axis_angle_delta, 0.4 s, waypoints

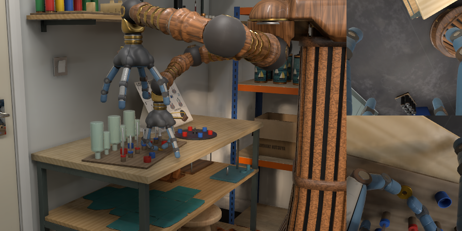R 558 -3 845, 1 0 -100, 58 82 1, 23, tips 0 -22 162, 122 0 174, 0 21 163, -127 0 171. L 503 447 1135, 0 0 -100, 0 -100 0, 195, tips 0 110 179, 110 0 179, 0 -110 179, -110 0 179. Base. Camera -25 1847 1357, 27 -95 -18, -96 -27 0

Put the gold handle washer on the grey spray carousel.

right position: -5.9 0.1 2.9; rotation: 0.04 -0.19 0.98 7.1; gripper: 0.9; thumb: 0.0 0.2 -0.1; index: 0.0 0.0 0.0; middle: 0.0 -0.3 -0.2; ring: 0.6 0.0 0.3
left position: -0.1 0.0 0.0; rotation: 0.32 -0.95 0.02 0.1
base: 0.0 0.0 0.0
